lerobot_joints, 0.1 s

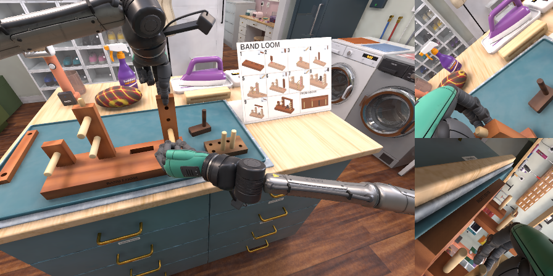R joints 67 46 -83 124 -4 -25 -24, 493 54 99, 95 29 -8, -30 94 -17, 13, tips 14 32 124, 24 60 125, 5 60 125, -10 43 56, -22 42 51. L joints 110 31 -86 95 66 -90 74, 569 72 199, 0 -1 -100, -98 -20 0, 14, tips 14 -31 125, 23 -60 125, 5 -60 125, -10 -43 56, -22 -42 51. Torso joints 244. Base. Head -4 33. Camera 143 -6 417, 76 -6 -65, -7 -100 1
{"right_j1.pos": 67.1, "right_j2.pos": 46.2, "right_j3.pos": -83.3, "right_j4.pos": 124.4, "right_j5.pos": -4.3, "right_j6.pos": -24.5, "right_j7.pos": -24.1, "right_grip.pos": 13, "right_thumb_x.pos": 14.5, "right_thumb_y.pos": 32.3, "right_thumb_z.pos": 124.1, "right_index_x.pos": 24.4, "right_index_y.pos": 60.2, "right_index_z.pos": 125.4, "right_middle_x.pos": 5.1, "right_middle_y.pos": 60.2, "right_middle_z.pos": 125.2, "right_ring_x.pos": -10.1, "right_ring_y.pos": 42.9, "right_ring_z.pos": 55.9, "right_little_x.pos": -22.0, "right_little_y.pos": 42.0, "right_little_z.pos": 51.3, "left_j1.pos": 109.8, "left_j2.pos": 31.4, "left_j3.pos": -85.8, "left_j4.pos": 95.5, "left_j5.pos": 66.2, "left_j6.pos": -89.6, "left_j7.pos": 74.1, "left_grip.pos": 15, "left_thumb_x.pos": 14.2, "left_thumb_y.pos": -30.7, "left_thumb_z.pos": 124.5, "left_index_x.pos": 22.7, "left_index_y.pos": -60.0, "left_index_z.pos": 125.4, "left_middle_x.pos": 5.4, "left_middle_y.pos": -60.2, "left_middle_z.pos": 125.4, "left_ring_x.pos": -10.4, "left_ring_y.pos": -43.2, "left_ring_z.pos": 55.9, "left_little_x.pos": -22.0, "left_little_y.pos": -41.9, "left_little_z.pos": 50.9, "t1.pos": 243.9, "forward.pos": 0.0, "left.pos": 0.0, "turn_left.pos": 0.0, "pan.pos": -3.8, "tilt.pos": 33.1}

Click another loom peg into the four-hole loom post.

{"right_j1.pos": 65.8, "right_j2.pos": 47.9, "right_j3.pos": -82.7, "right_j4.pos": 127.7, "right_j5.pos": -4.6, "right_j6.pos": -26.3, "right_j7.pos": -23.5, "right_grip.pos": 33, "right_thumb_x.pos": 15.5, "right_thumb_y.pos": 23.3, "right_thumb_z.pos": 124.1, "right_index_x.pos": 24.3, "right_index_y.pos": 69.9, "right_index_z.pos": 125.4, "right_middle_x.pos": 6.1, "right_middle_y.pos": 69.2, "right_middle_z.pos": 125.2, "right_ring_x.pos": -10.0, "right_ring_y.pos": 40.9, "right_ring_z.pos": 61.9, "right_little_x.pos": -22.0, "right_little_y.pos": 41.0, "right_little_z.pos": 55.3, "left_j1.pos": 109.7, "left_j2.pos": 31.5, "left_j3.pos": -85.9, "left_j4.pos": 95.5, "left_j5.pos": 66.1, "left_j6.pos": -89.5, "left_j7.pos": 74.1, "left_grip.pos": 0, "left_thumb_x.pos": 15.2, "left_thumb_y.pos": -51.7, "left_thumb_z.pos": 117.5, "left_index_x.pos": 21.1, "left_index_y.pos": -46.6, "left_index_z.pos": 120.3, "left_middle_x.pos": 5.2, "left_middle_y.pos": -50.4, "left_middle_z.pos": 121.2, "left_ring_x.pos": -10.8, "left_ring_y.pos": -42.8, "left_ring_z.pos": 55.5, "left_little_x.pos": -21.2, "left_little_y.pos": -41.1, "left_little_z.pos": 51.6, "t1.pos": 243.8, "forward.pos": -0.1, "left.pos": 0.0, "turn_left.pos": 0.0, "pan.pos": -3.8, "tilt.pos": 33.1}
